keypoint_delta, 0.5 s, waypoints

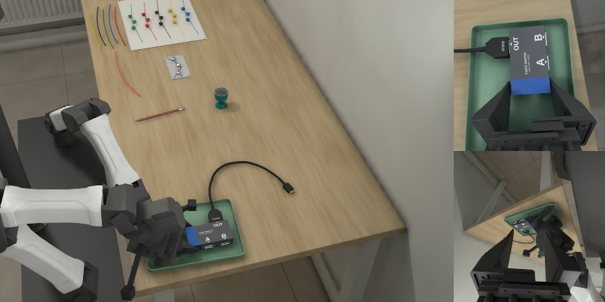R -154 1085 744, 24 86 45, -92 6 38, 60. L -94 1250 923, 53 84 15, 25 2 -97, 75. Camera 2068, 0 70 71, 100 0 0

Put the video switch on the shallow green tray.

R500500500496501502504500498 L476459496497504499497499508
